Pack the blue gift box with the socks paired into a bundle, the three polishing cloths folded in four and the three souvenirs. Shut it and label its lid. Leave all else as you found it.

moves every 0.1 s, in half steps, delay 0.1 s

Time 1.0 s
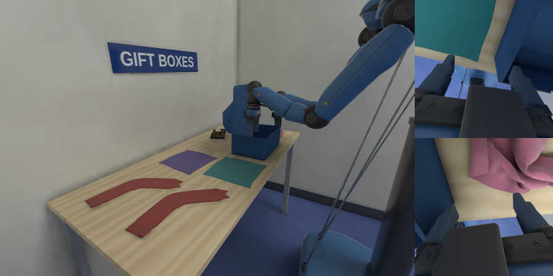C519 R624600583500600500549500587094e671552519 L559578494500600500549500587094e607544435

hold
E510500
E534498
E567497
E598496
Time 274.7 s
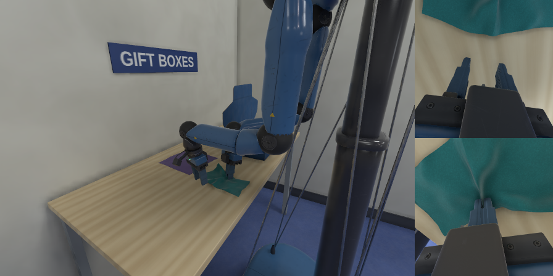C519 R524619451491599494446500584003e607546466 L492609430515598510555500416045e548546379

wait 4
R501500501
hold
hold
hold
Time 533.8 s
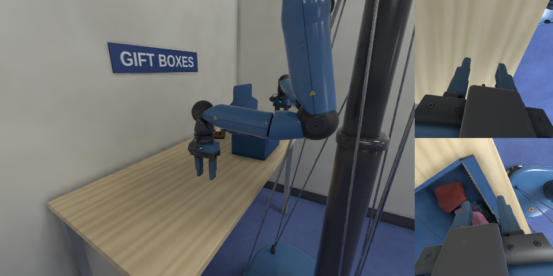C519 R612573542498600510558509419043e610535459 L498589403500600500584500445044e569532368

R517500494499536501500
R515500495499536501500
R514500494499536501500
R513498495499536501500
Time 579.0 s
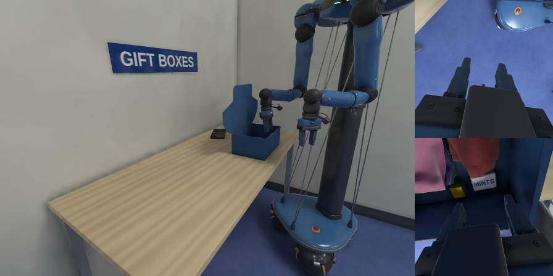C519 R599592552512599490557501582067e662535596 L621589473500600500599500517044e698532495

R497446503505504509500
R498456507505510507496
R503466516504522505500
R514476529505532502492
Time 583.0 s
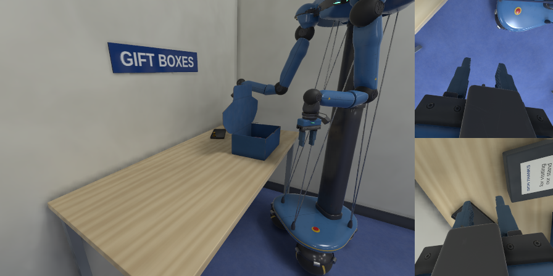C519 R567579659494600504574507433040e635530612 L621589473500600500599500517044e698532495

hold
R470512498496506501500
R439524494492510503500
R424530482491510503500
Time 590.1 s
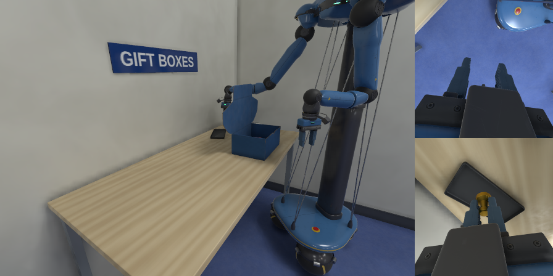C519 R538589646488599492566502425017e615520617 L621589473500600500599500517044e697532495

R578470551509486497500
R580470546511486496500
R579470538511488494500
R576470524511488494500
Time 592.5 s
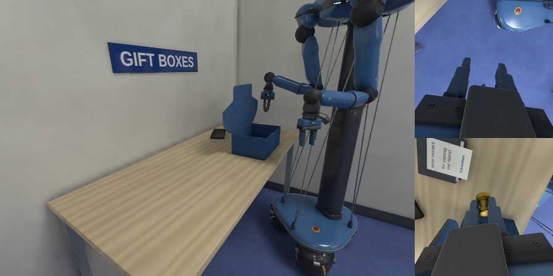C519 R610568609499599513598504482017e686531592 L621589473500600500599500517044e697532495

R504504428491468499500
R501504425491468499500
R498506422490468497500
R495510419490466497500
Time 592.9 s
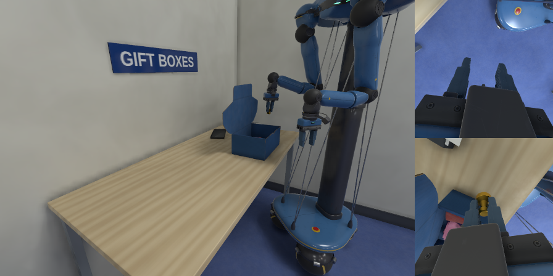C519 R611569595497600508600503504017e690530599 L621589473500600500599500517044e697532495

R490512419490466497500
R485512421490466497500
R481510422490468497500
R472510421492470496500
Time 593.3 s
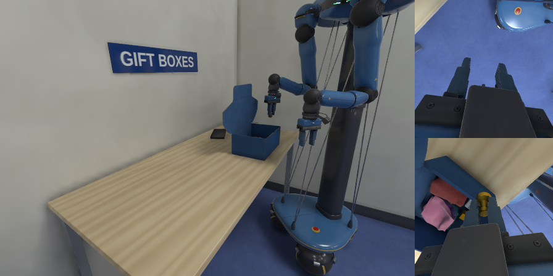C519 R609572576498600501595502532017e683532604 L621589473500600500599500517044e697532495

R465510419495474498500
R458508413496476499500
R455508410496476499500
R455506408495476498500
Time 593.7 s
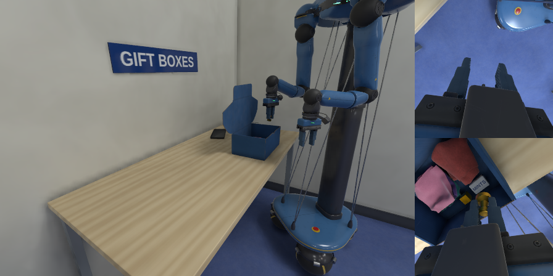C519 R601574558499600497587502550017e669534601 L621589473500600500599500517044e698532495

R457506414495476498500
R472502446
R490500482498496501500
hold
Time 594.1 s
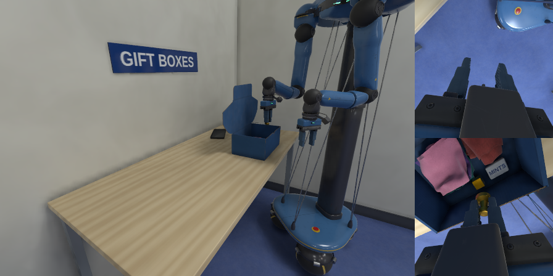C519 R593575543501600495579502561017e656535592 L621589473500600500599500517044e698532495

hold
hold
hold
hold
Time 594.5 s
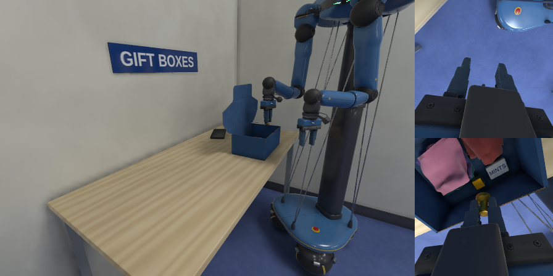C519 R594575544501600495579502561017e656535592 L621589473500600500599500517044e698532495

R497500499
hold
hold
hold
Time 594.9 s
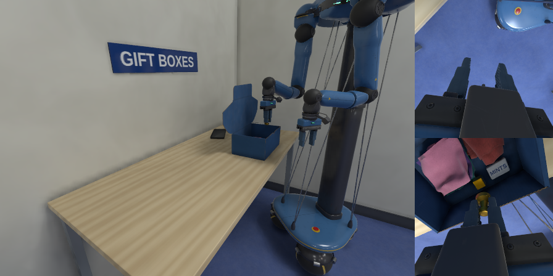C519 R593576543501600495579502561017e656535592 L621589473500600500599500517044e697532495

R482502468499490498500
R466508434497478499500
R463510426497474499500
R472512438497476499500
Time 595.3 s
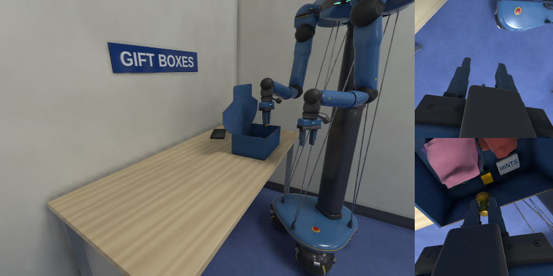C519 R589577535502600494572502569017e650534588 L621589473500600500599500517044e698532495

R482512455496476499500
R491516474495478498500
R500526487494484496500
R505536496495492491500
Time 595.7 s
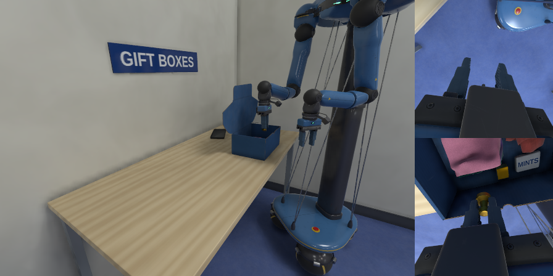C519 R585581526506600492560503580017e643532581 L621589473500600500599500517044e697532495

R506548498497496491500
R504558499497496491500
R504560499497496491500
R505556496497496491500
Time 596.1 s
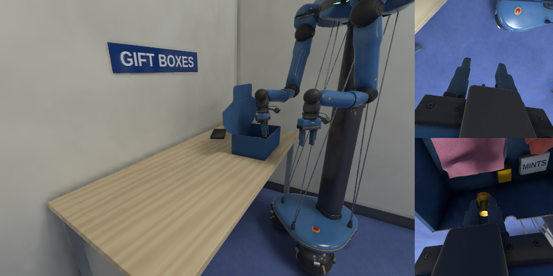C519 R586592526513599490557501582017e641532581 L621589473500600500599500517044e698532495

R506552498497498492500
R506548500
R504544499497500499500
R503542497497500499500
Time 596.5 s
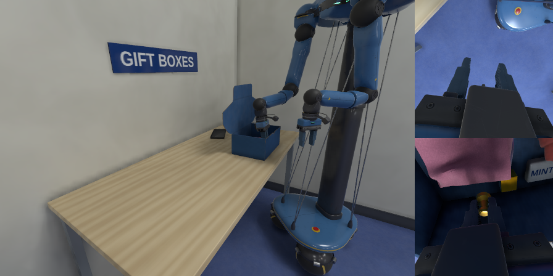C519 R587604525518598488556500583017e639531579 L621589473500600500599500517044e698532495

R501538497497500497500
R502532499
R502524499
R502518499
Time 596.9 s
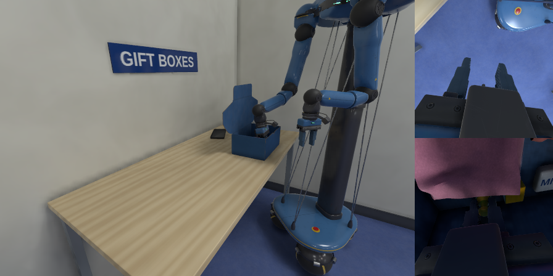C519 R587612524520597487556500583017e637530578 L621589473500600500599500517044e698532495

R500514500
R501510502
R500504500
R500502500
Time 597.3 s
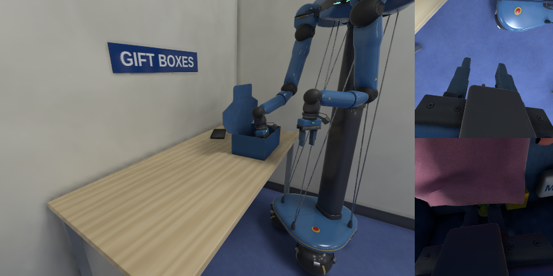C519 R588615524520597487555500583017e636530577 L621589473500600500599500517044e698532495

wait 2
R500498500500500500513
hold
R500500500
hold
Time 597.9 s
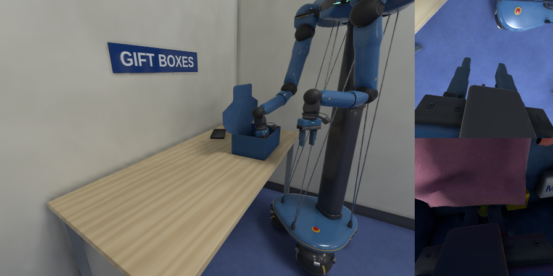C519 R587615524520597487555500583017e636530577 L621589473500600500599500517044e697532495

hold
hold
R500498500
R501488502
R501474502501500502500
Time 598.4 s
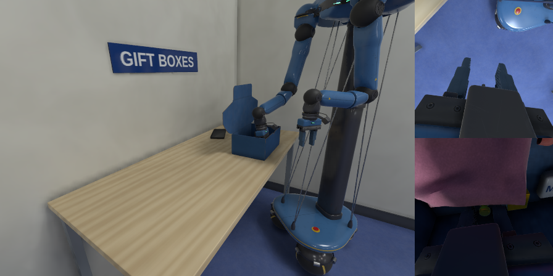C519 R587615524520597487555500583030e635530577 L621589473500600500599500517044e697532495

R498458501
R498444501503500501500
R499436503503500501500
R497432503501500504500
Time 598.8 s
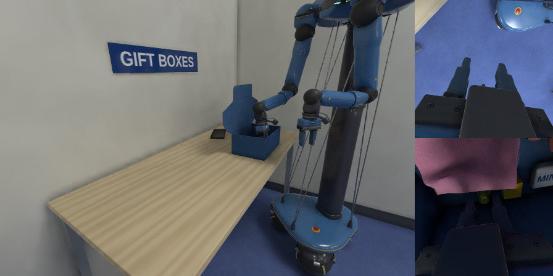C519 R587608525519597487556501583030e638531579 L621589473500600500599500517044e697532495

R496428508501500510500
R497426516502502516497
R498420524501502521500
R498418530501500521500
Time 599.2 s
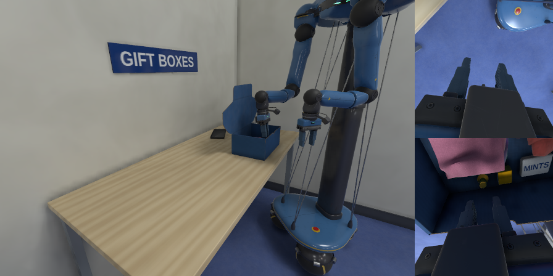C519 R586591526511599488556504583030e643532582 L621589473500600500599500517044e697532495

R500428530501500521500
R498442524501502521500
R498468513
R499490503501500504500
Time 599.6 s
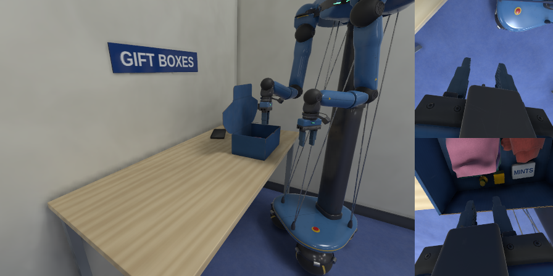C519 R586575533494599488555513582030e650534588 L621589473500600500599500517044e697532495

R500500500501500502496
R500500500500500500500
hold
hold
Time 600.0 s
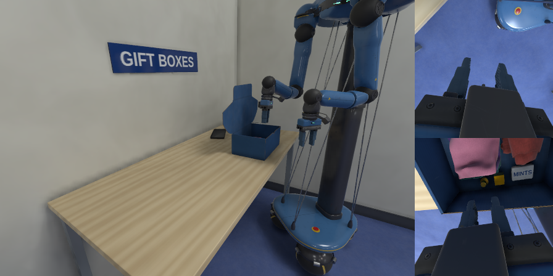C519 R586574533493599489555513582026e651534588 L621589473500600500599500517044e697532495

hold
hold
hold
B499503496
B498509488
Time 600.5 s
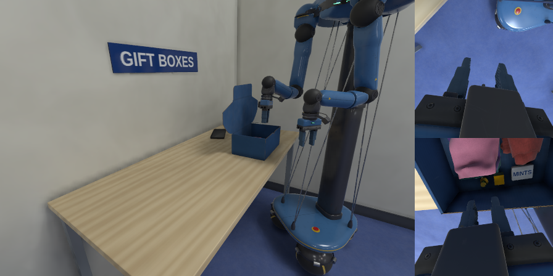C519 R586574533493599489555513582026e651534588 L621589473500600500599500517044e698532495

B496515480
B495521472
B493527465
B492533458
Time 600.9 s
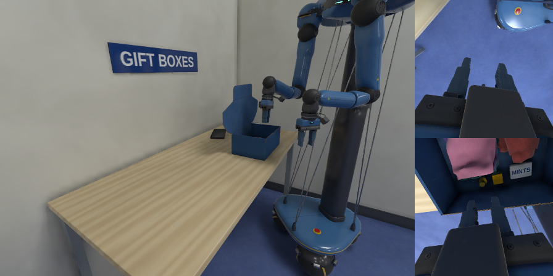C519 R588574534492599489560513579026e656534584 L619589471500600500599500511044e697532489

B492537451
B491541446
B490544443
B490546440
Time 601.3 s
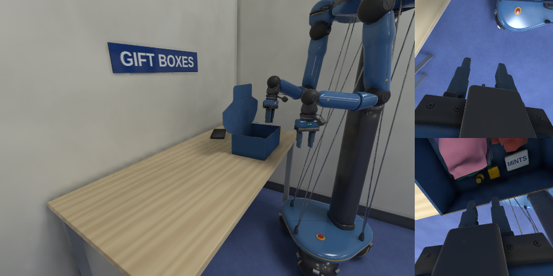C519 R593574532491599490571513570026e667534573 L615589466500600500600500497044e694532473

B491548437
R499500498 B490549436
B490548437
B490546439
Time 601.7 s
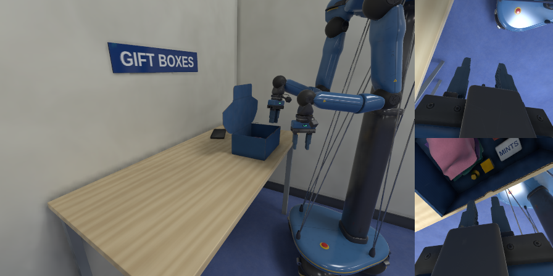C519 R598574531489599492581514557026e679534556 L609589462500600500598500480044e687532452

B491545441
B491542445
B492538450
B492533456
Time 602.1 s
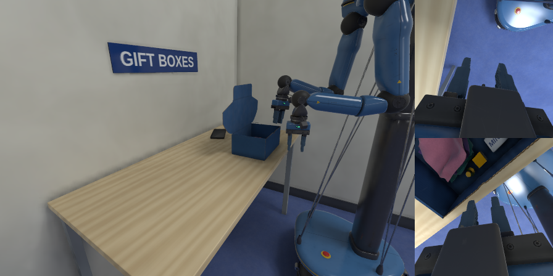C519 R603574527488599495591513539026e688534538 L600589457500600500592500461044e676532435

B493528462
B494523470
B496517477
B497511485
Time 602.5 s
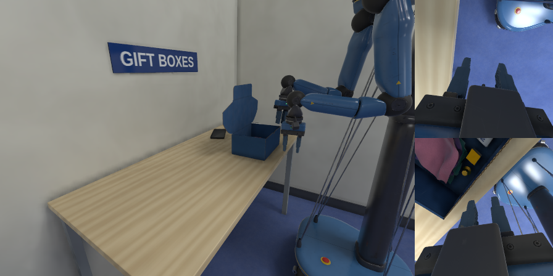C519 R606574524487599496595513528026e691534526 L595589456500600500587500450044e668532424

hold
hold
hold
hold
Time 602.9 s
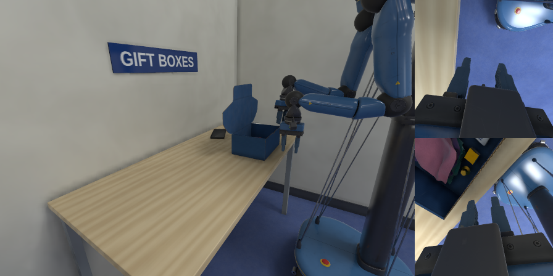C519 R607574524487599496596513526026e692534523 L593589456500600500585500448044e666532422

hold
hold
E502499
E517496
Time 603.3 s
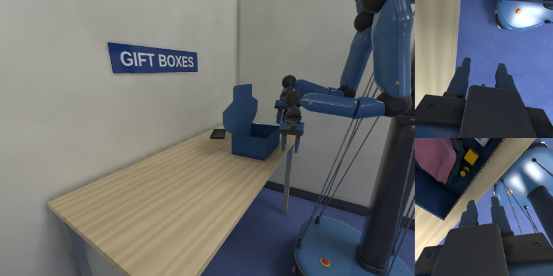C519 R607574524487599496596513526026e692534523 L594589456500600500585500448044e666532422

E545490
E574483
E589479
E583481
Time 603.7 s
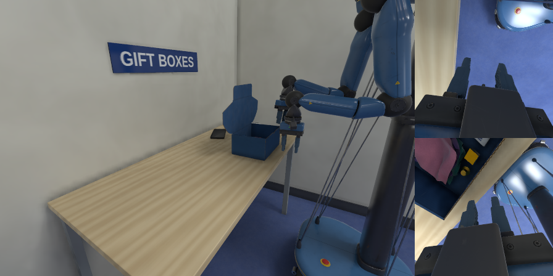C519 R607574524487599496596513526026e692534523 L594589456500600500585500448044e666532422

E556487
hold
hold
hold
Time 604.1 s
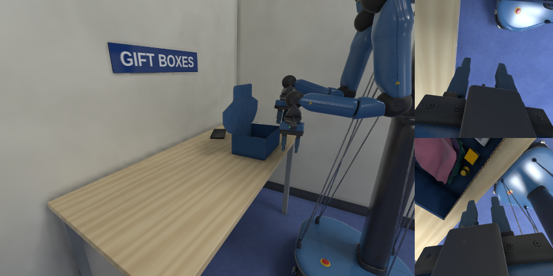C519 R607574524487599496596513526026e692534523 L594589456500600500585500448044e666532422

hold
hold
hold
R499494516505486504500 L486490507503500501497
R498488533508472509500 L473482517507502503500
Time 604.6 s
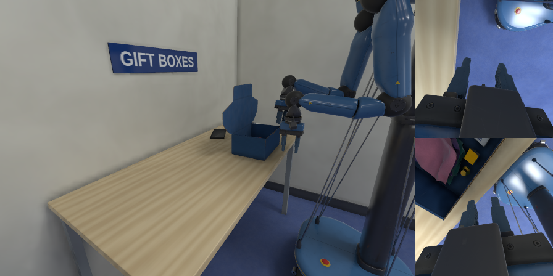C519 R607574524487599496596513526026e692534523 L594589456500600500585500448044e666532422

R500486542510466510500 L465478520508502502500
R501484543510466510500 L463476521508500502500
R499484544510466510500 L463474523509502503497
R499484544510466510500 L462474522508502504495
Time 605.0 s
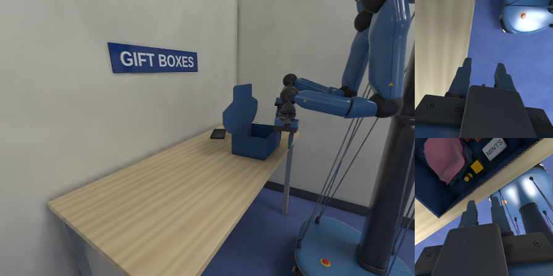C519 R607571533481598499586517548026e695534523 L587584460499600506585504447041e660533426

R500482546511468509500 L459472521507502503500
R501482548511468509500 L457472522508502502500
R500482549511466509500 L457472525508500502500
R498480550511466512500 L455472526507500503496
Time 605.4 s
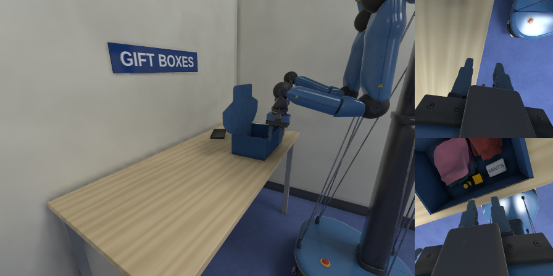C519 R607567543473596501569519570026e696535524 L578578465497599512584509446036e652535429

R499480552511468512500 L454470525508502504500
R499482552511468509500 L455468526509502503500
R499480552511466509500 L455470526508502502500
R498478553510466510500 L454470525508502502496
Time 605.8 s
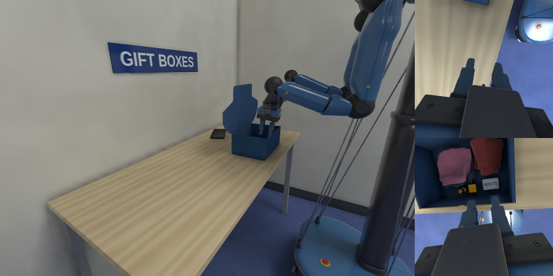C519 R607563553466594501551518584026e697535525 L569573470495598517583513446032e643535433

R498478553510466510500 L454468525508500504500
R497480551511468509500 L455470526508500504500
R497480551511468509500 L455470526508502502500
R497480551510466510497 L457470525508502502496
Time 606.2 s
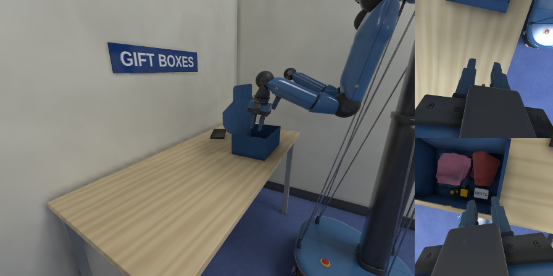C519 R607559564459591498525514596026e694534528 L559566476494597523583518447028e633534437

R495480549510466510500 L458470524509502503500
R495480549511468509500 L460470523508500502500
R495478549511468505500 L461468525506500498500
R497478551507468500500 L462468526503502493500
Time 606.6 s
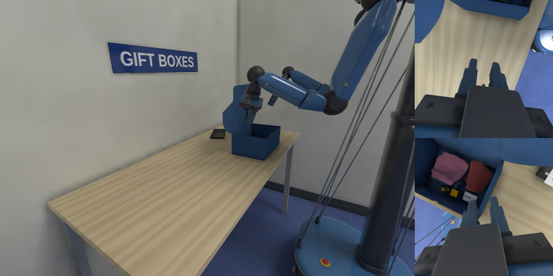C519 R606554575453588493499507600023e690533534 L549560482493595530582523447024e623532440

R496476554506468498500 L465466530502502492500
R496476557506468498500 L464464530503502491500
R494476558506466498500 L466464531503502491500
R493476556508466497500 L468466532502502492500
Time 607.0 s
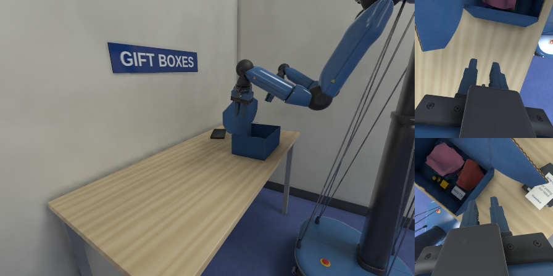C519 R605549589456589486472501596023e682529545 L540551488499595532582519446024e610527445

R490476553508468497500 L471468532502502492500
R489480547506468498500 L470472531504502492500
R486486539506468498500 L469480526504502492500
R481490533506470498500 L471488525503502491500
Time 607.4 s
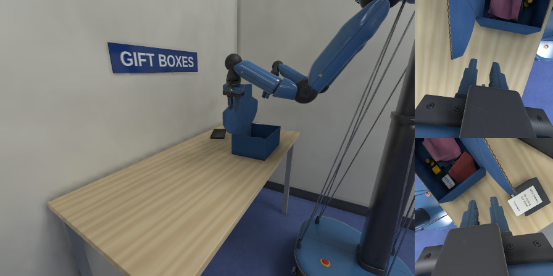C519 R602544600462590479448497585023e674522557 L533545496506594534582515445024e599520450

R475496524503472498500 L472494522500500490500
R474500518501474497500 L472498519500500490500
R474500518499474498500 L472500519500500490500
R475500517498476497500 L474500518499500488500
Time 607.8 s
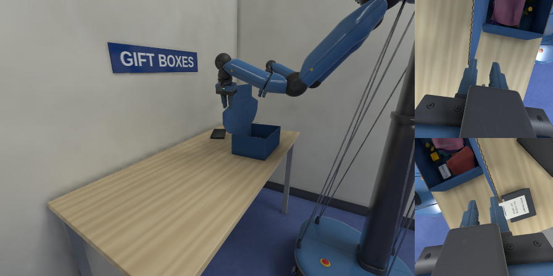C519 R597543606468591473430497572023e666515565 L527543501514593535583509445024e590513453

R478502513498476497500 L479500515499502488500
R482502510498478497500 L484502511499502491500
R492500506501486497500 L492500506498500494500
hold
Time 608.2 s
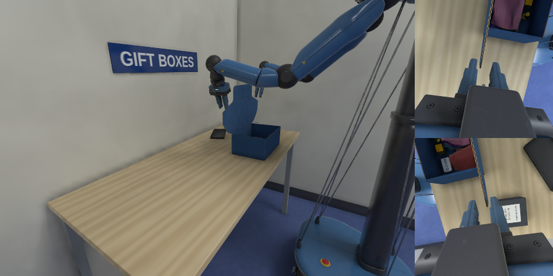C519 R593544609475591467419500559023e659506572 L522544504521592534583502444024e582505456

hold
hold
hold
hold
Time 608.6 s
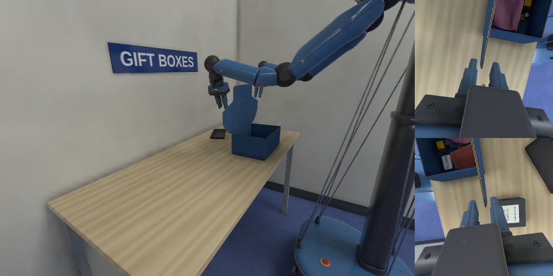C519 R592544610478591466417500556023e659505572 L522544505523591533583500444024e582504457

R497510495 L501512504500500500497
R494522492500500500497 L504522509
R495528489 L508528511
R495528489 L508528511
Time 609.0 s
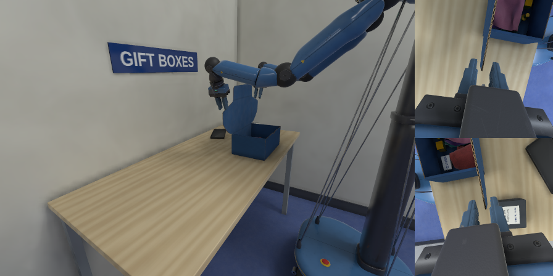C519 R592546609478591466417500556023e659506571 L522546506523591533583500444024e582505457

R495528489 L510528510
R495526489 L508526509
R494520492 L505520507
R497512495 L502512506
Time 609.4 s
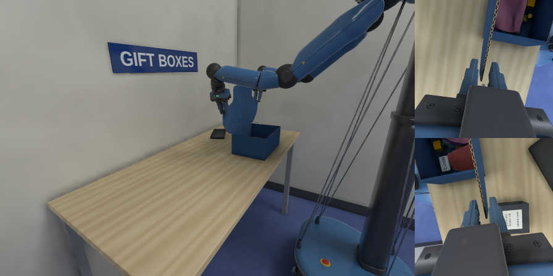C519 R590552606478591466417500556020e659507569 L524552508523591533583500444021e584506458

R499506498 L501506502
hold
hold
R502498499500502500497 L500498500501500502497
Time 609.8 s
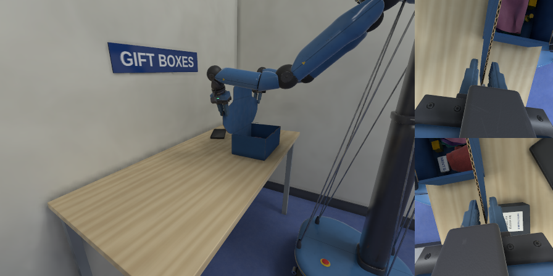C519 R590554606478591466417500556020e659508569 L524554509523591533583500444021e584507458

hold
hold
R500500500500500500497
R500500500500500500497
